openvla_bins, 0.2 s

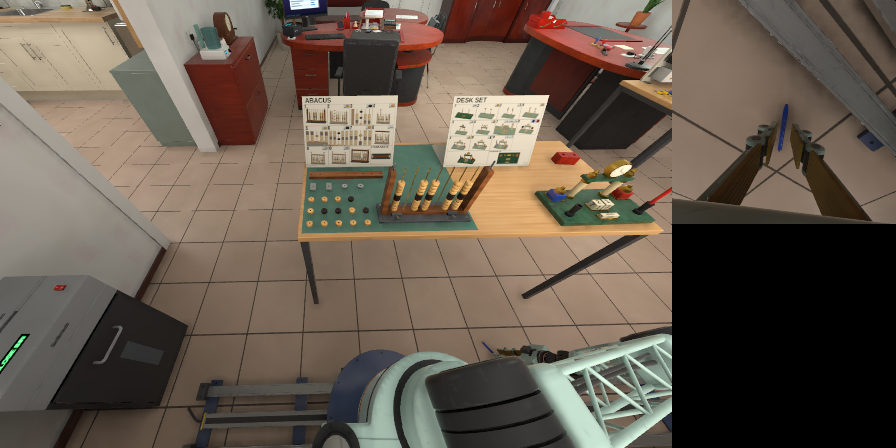R 892 708 1216, -18 39 90, -83 43 -36, 27. Base. Camera 1447, 0 -62 -79

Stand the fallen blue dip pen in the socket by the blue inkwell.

126 132 138 129 128 127 40 128 128 128
